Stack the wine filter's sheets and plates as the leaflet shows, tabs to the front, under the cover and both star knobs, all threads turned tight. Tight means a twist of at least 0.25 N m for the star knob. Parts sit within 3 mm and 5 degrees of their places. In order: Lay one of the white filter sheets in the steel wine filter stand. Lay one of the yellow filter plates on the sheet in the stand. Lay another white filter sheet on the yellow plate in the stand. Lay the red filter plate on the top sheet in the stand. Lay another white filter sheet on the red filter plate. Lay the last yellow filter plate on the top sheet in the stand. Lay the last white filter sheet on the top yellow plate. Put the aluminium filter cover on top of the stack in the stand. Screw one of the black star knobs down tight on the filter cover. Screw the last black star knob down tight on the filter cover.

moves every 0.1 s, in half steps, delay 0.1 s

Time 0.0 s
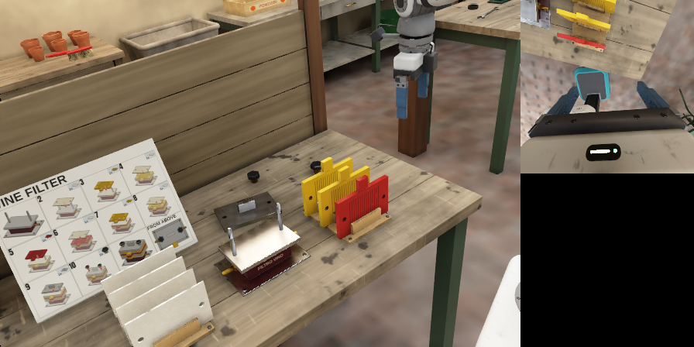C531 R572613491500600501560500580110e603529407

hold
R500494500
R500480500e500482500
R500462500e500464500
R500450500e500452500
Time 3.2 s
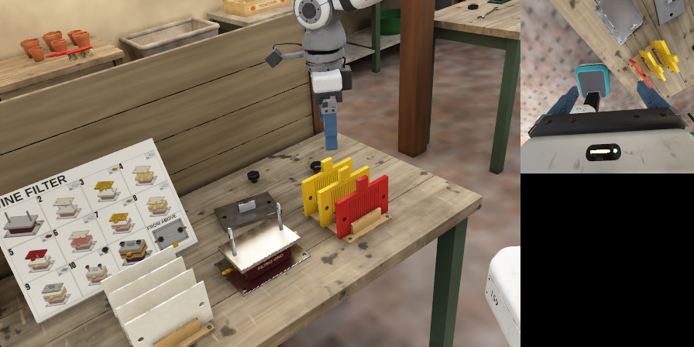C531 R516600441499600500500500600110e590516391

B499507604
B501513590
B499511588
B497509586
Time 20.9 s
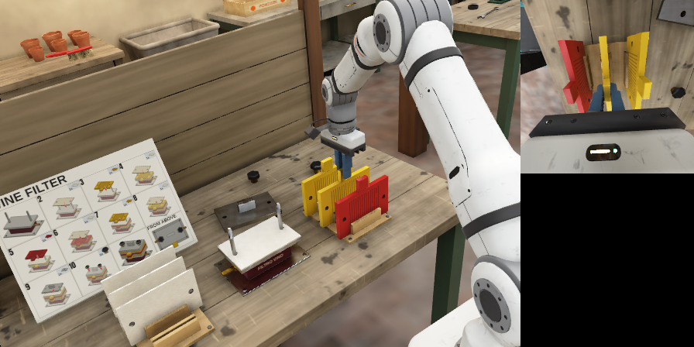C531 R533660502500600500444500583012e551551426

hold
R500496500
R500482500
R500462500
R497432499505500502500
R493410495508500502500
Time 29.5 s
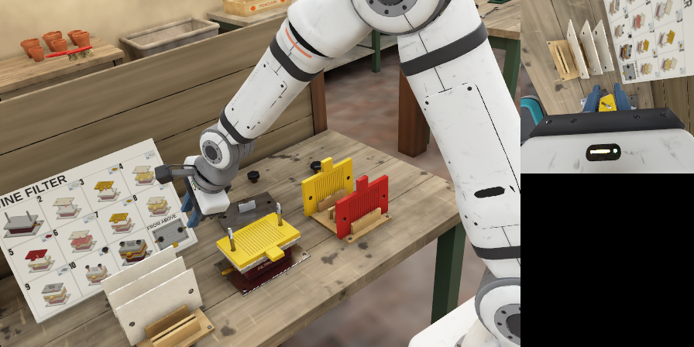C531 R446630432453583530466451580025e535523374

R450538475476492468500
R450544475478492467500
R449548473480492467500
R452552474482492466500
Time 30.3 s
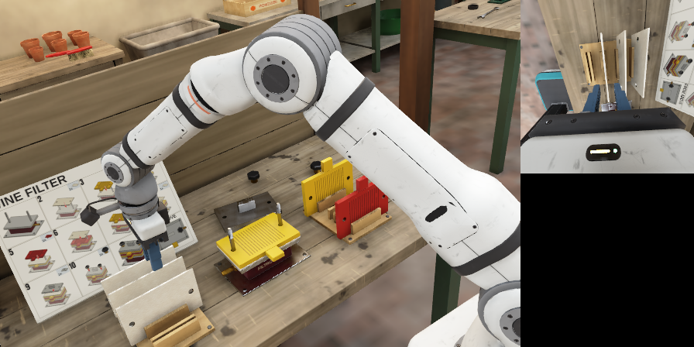C531 R426649422494600502445495583025e504545384

R489516492497498490500
hold
hold
hold
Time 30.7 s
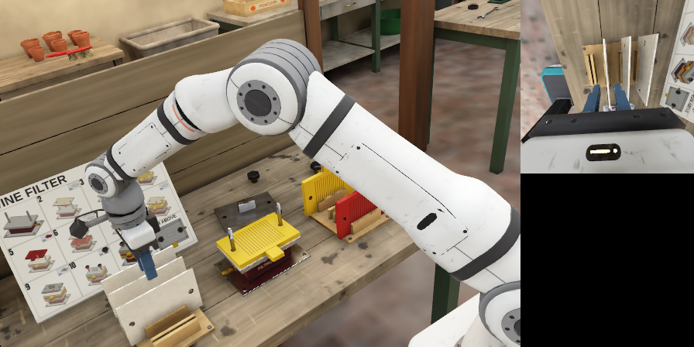C531 R424652420500600500443500583025e498551385

hold
hold
R501526502
R503550501501500502500
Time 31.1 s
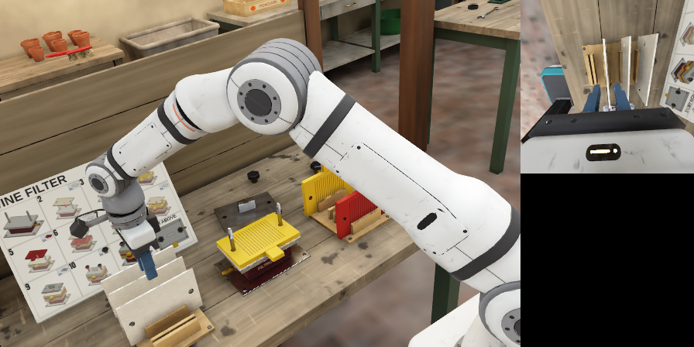C531 R424652421500600500444500583025e498551385

R503564501
R501554502
R501540502
R500526500
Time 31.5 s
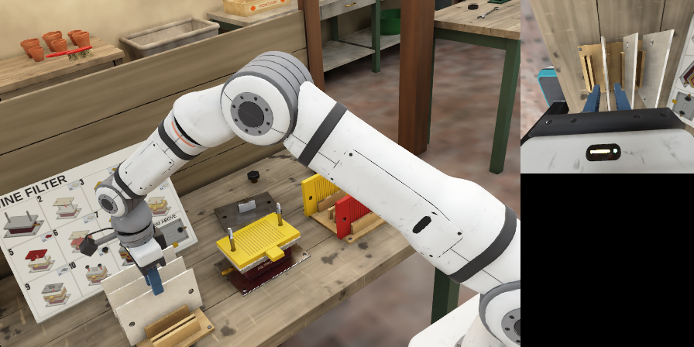C531 R424664421500600500444499583025e496555386

R502512499
hold
R500500500
R500500500500500500475
hold
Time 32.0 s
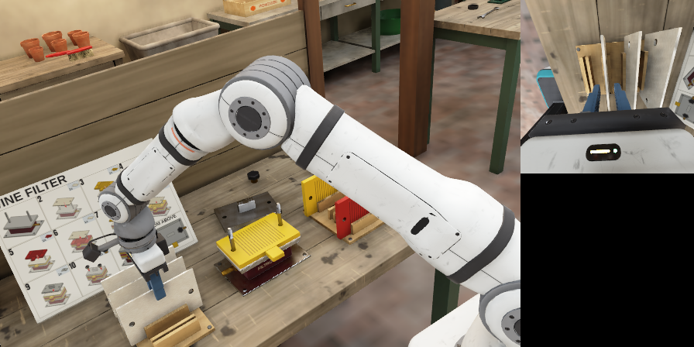C531 R424666421499600500444499583025e495557387

R500500500
hold
hold
hold
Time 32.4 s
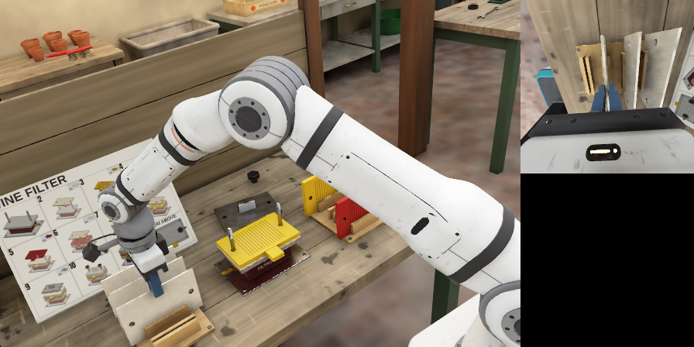C531 R424666421499600500444499583004e495557387

R500496500
R500484500
R501466502
R505438504499502503500
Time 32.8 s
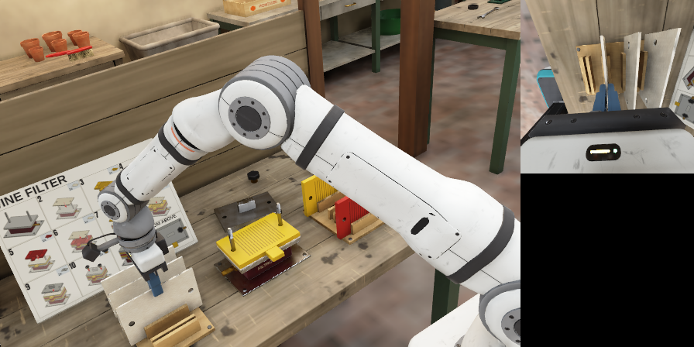C531 R424665421499600500444499583003e495556387

R512416510501502506500
R531410520506504515500
R548416531512504523500
R558426537516506530500
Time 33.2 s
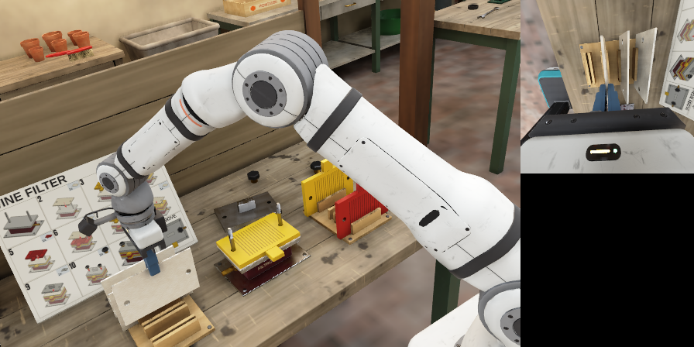C531 R427651423494600502445495583003e502547385

R559432539520506533500
R557440538521506532500
R551444536521504532500
R548452535523504531500
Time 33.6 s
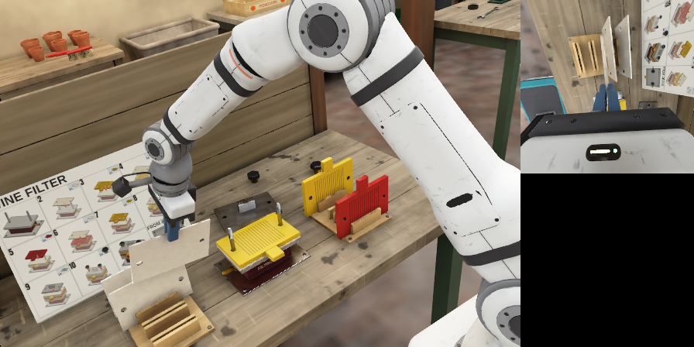C531 R438637430473595515452473583003e521531380

R546458535525506530500
R542464532527506529500
R541468530526504527500
R538474529528504526500
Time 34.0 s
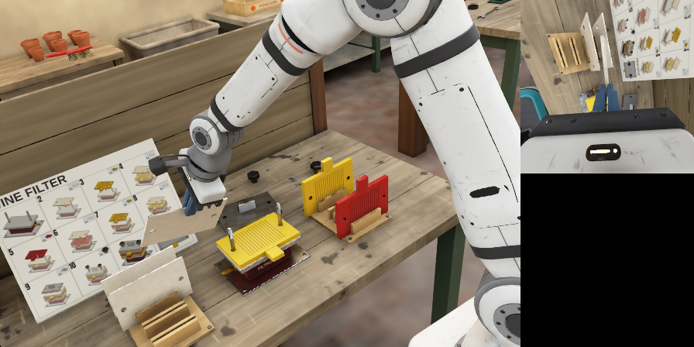C531 R448628437455583532463450578003e534523375

R538480529529506525500
R536488526531504524500
R539494527531504524500
R536504526532504521500
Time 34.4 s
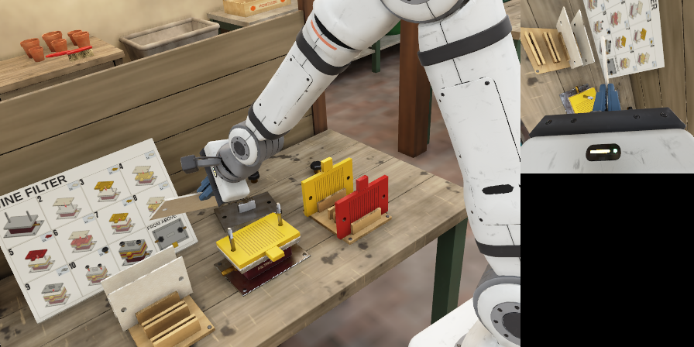C531 R455623443442566548476430567003e541520373

R536510524533506519500
R532520521533506514500
R531528520530506513500
R531536520531506511500
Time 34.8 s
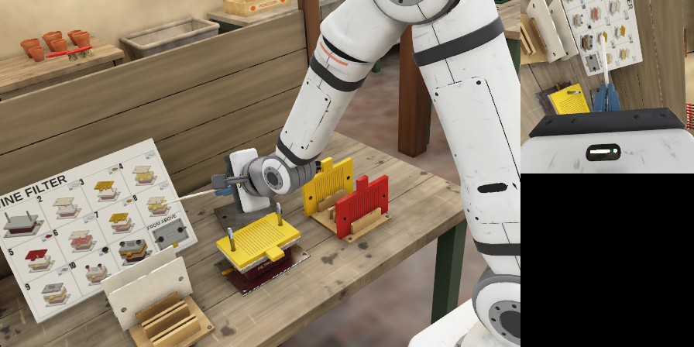C531 R463625448436545562488414550003e539522376

R533542519530506509500
R534548516531506506500
R534554518531508506500
R535560520531508504500
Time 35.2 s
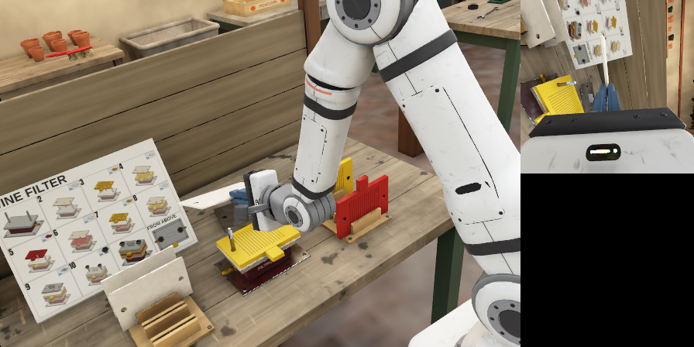C531 R469633451437528572495405532003e529530388

R537564523531508504500
R539564522531510504500
R537560519529510503500
R528546514522508502500
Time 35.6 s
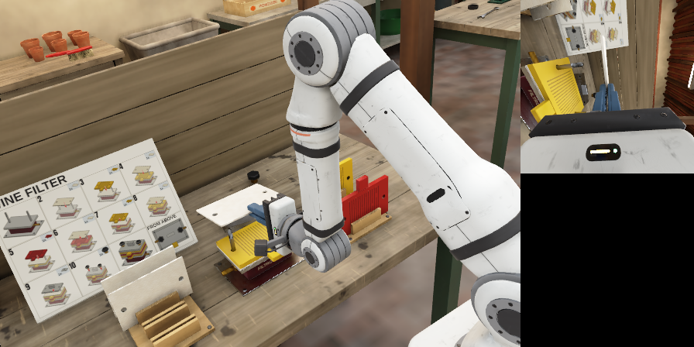C531 R477646455441510580499401511003e516548404

R520528508514504501500
R511512503
hold
hold
